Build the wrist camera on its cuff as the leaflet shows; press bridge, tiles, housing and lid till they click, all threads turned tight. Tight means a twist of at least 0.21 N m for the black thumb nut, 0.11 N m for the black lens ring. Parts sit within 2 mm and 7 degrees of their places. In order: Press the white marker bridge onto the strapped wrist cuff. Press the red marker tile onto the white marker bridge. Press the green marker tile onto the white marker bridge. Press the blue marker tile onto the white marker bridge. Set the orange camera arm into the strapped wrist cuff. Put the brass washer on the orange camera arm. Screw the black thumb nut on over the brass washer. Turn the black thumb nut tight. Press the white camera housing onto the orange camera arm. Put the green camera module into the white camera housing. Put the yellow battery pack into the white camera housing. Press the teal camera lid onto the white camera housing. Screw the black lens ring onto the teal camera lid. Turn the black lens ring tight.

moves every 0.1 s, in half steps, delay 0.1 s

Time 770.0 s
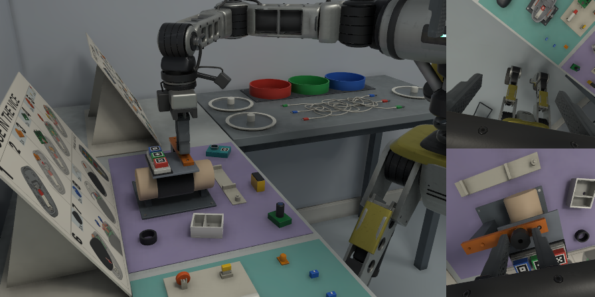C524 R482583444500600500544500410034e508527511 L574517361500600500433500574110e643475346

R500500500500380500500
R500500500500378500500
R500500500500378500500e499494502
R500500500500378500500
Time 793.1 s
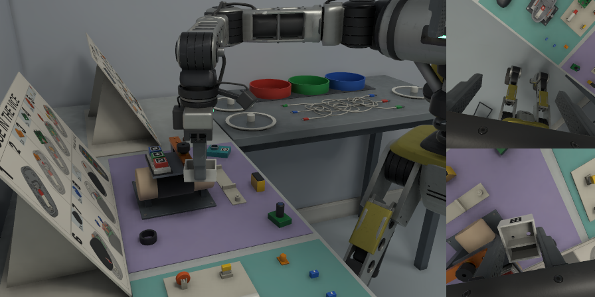C524 R492582421499600499502499400045e503528491 L574517361500600500433500574110e643476346

R466450586503482499500
R465472596502480501500
R463490599500478500500
R461500599500478500500e531494573
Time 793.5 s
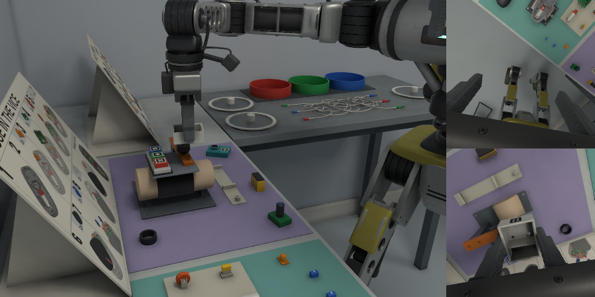C524 R483573442500600500518500402045e508525510 L574517361500600500433500574110e643476346

R462508597500480500500
R470522581500484500500
R477538562502486501500
R484540537502490501500
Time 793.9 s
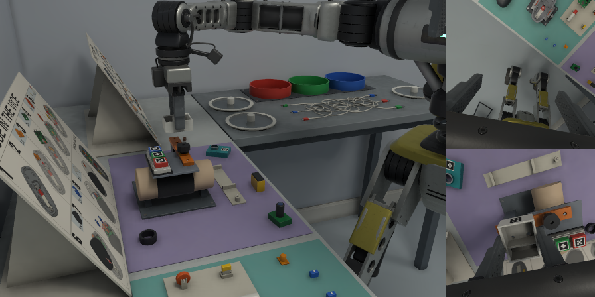C524 R477577459500600500531500405045e514525521 L574517361500600500433500574110e644475346

R491532520
R497518508
hold
hold
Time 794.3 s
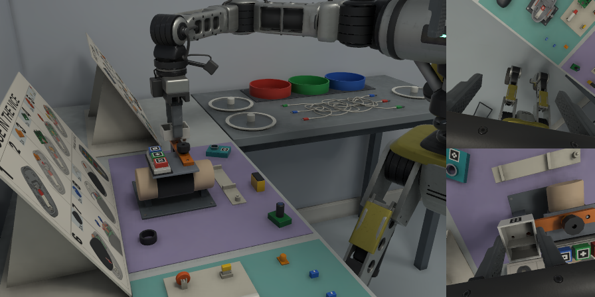C524 R476582462500600500532500405045e514526523 L574517361500600500433500574110e644475346

hold
R501504503
R501508503
R502510501
R500510500
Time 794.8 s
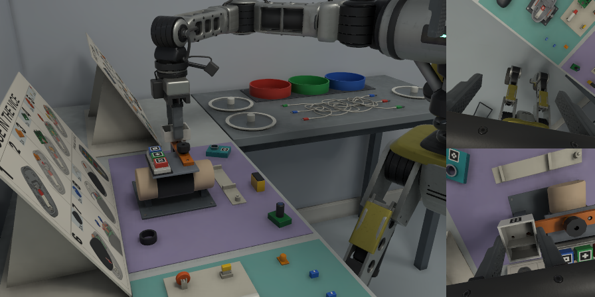C524 R476583462500600500532500405045e515527523 L574517361500600500433500574110e643475346

R500508500
R500506500
R500510500
R500516500
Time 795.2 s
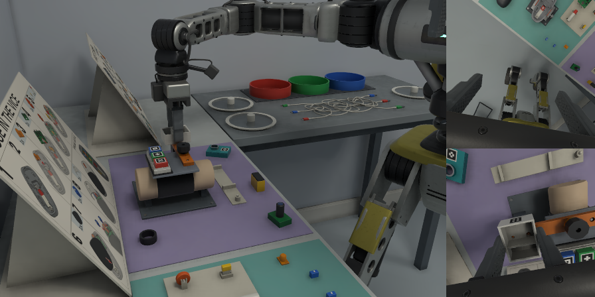C524 R476584462500600500532500405045e515527523 L574516361500600500433500574110e643475346

R500522500
R500528500
hold
hold
hold
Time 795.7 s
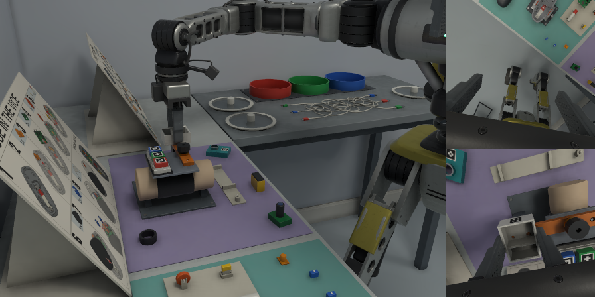C524 R476584462499600500532500405045e514527523 L575517361500600500433500574110e643475346

R502516501
R502506501
R500500500
R500496500
R500494500
hold
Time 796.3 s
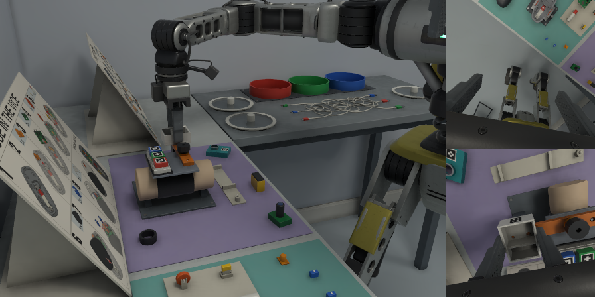C524 R476584462500600500532500405045e515527523 L574517361500600500433500574110e643475346

hold
R500494500500500500510
R500494500500500500508
hold
R502502501
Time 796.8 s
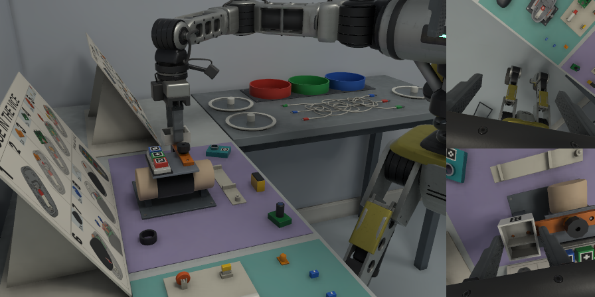C524 R476583462499600500532500405053e515527523 L574516361500600500433500574110e643475346

R502496501
R502482501
R509466493500498500500
R525456479
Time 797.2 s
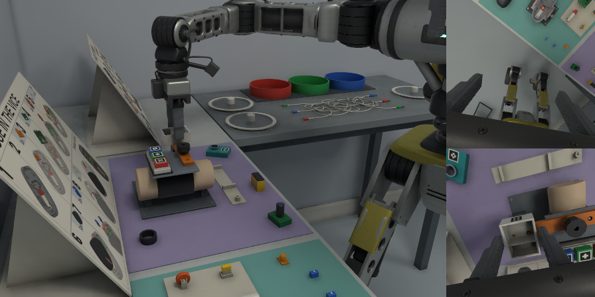C524 R476581462500600500532500405053e515526523 L574517361500600500433500574110e643475346

R546460462500496500479
R567474446501494498500
R576494438501492498500
R579514435500492500500
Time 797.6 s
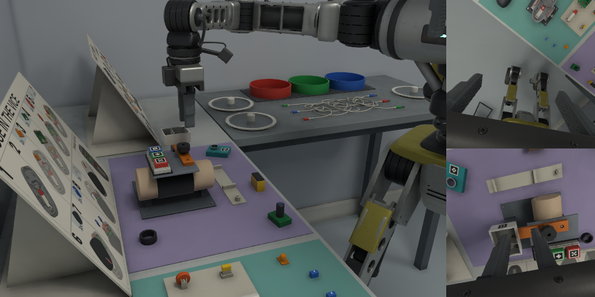C524 R487574453500600500536500407032e512525519 L574517361500600500433500574110e643475346

R581528436500492500500e480500463
R579536437500492500500e476502455
R579538437501492498500e477508447
R579538437499492497500e477512440
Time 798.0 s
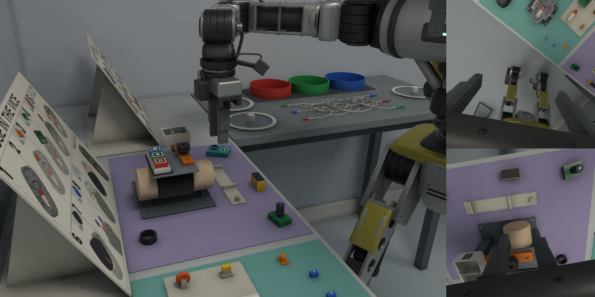C524 R504580439499600500541501409032e508527509 L574517361500600500433500574110e643475346

R579538437498494499500
R578540439500494500500
R569540445500494500500
R557542455500494500500
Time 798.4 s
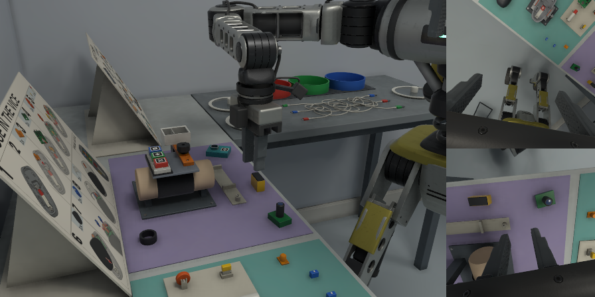C524 R519587428500600500545500411032e504529498 L574516361500600500433500574110e643475346

R543538465498496499500
R529530474498496499500
R516518487
R508506495
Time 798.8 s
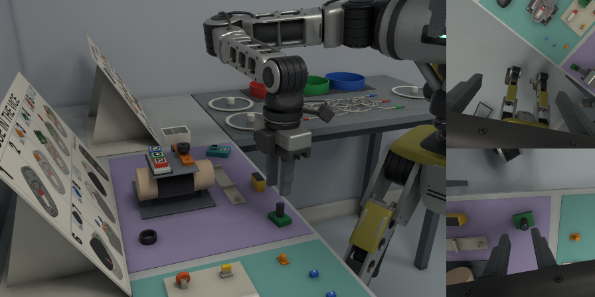C524 R529595420500600500548500412032e503533487 L574517361500600500433500574110e643475346

R503500499
R500500500
hold
hold
R498514499
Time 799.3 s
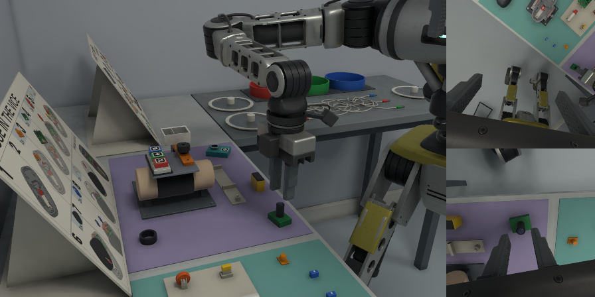C524 R530596419500600500549500413032e503534486 L574517361500600500433500574110e643475346

R496530499500498500500
R498534499
R500530500
R500526500
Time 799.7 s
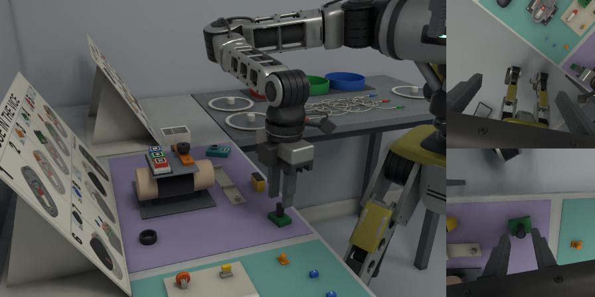C524 R529601419500600500550500413032e503536485 L574517361500600500433500574110e643475346

R500522500
R500512500
R500506500
R500502500
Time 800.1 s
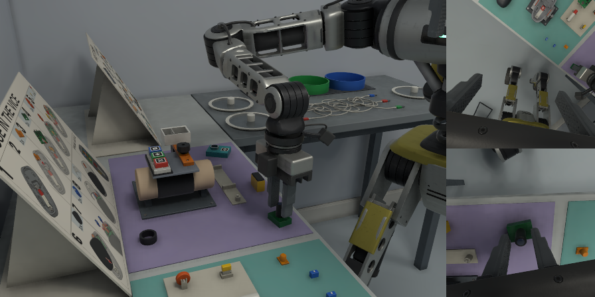C524 R530605419500600500549500413032e504538485 L574517361500600500433500574110e643475346

hold
R500500500500500500468
hold
hold
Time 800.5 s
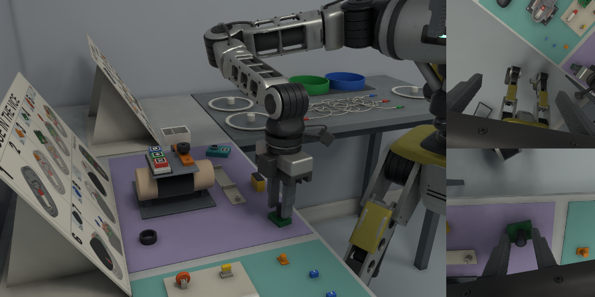C524 R529605419500600500549500413015e504538485 L574517361500600500433500574110e643475346

hold
R500498500
R499486502e498484499
R494472504e497480508
R482458515500502500500e497474525
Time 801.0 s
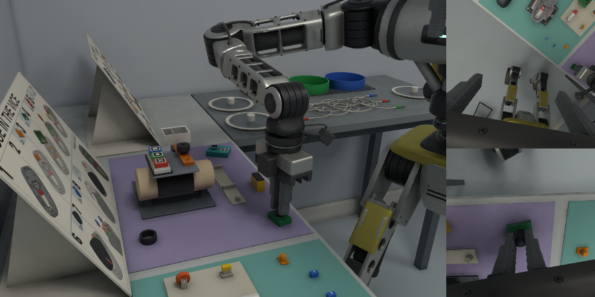C524 R529603419500600500549500413015e503536486 L574516361500600500433500574110e643475346

R468448529500504500500e500474545
R450440543500506500500e505468562
R438438554501506498500
R431442560503508499500
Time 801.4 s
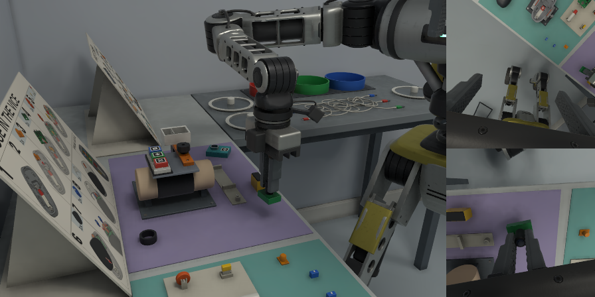C524 R521592426500600499547500411015e504530498 L574517361500600500433500574110e643476346

R428444561502508501500
R428446563500508500500
R428446563500508500500
R428446563502508501500
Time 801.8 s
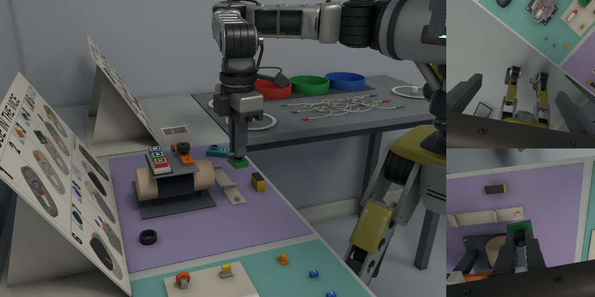C524 R506580439500600500541500409015e509526513 L574517361500600500433500574110e643476346

R426448562502508501500
R425456564500508500500
R425466564500508500500
R431488560502506501500
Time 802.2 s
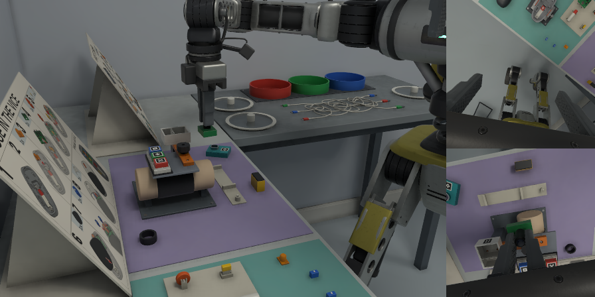C524 R490570453501600500536499407015e514525521 L574517361500600500433500574110e643476346

R442508549501506503500
R462522535
R478522520
R491514507
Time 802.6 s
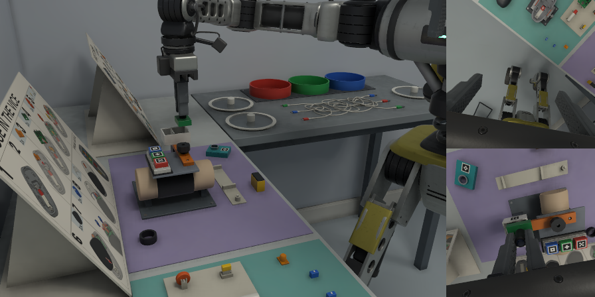C524 R480571462500600500533500405015e515525524 L574517361500600500433500574110e643476346

R497506503500502500500
hold
R500500500
hold
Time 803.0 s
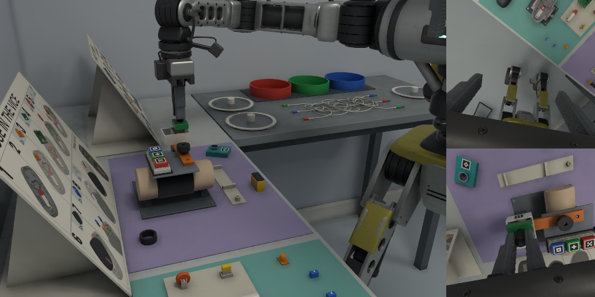C524 R478573463500600500532500405015e516525525 L574517361500600500433500574110e643476346

R499502497
R499508497
R500512500
R500512500
R500512500
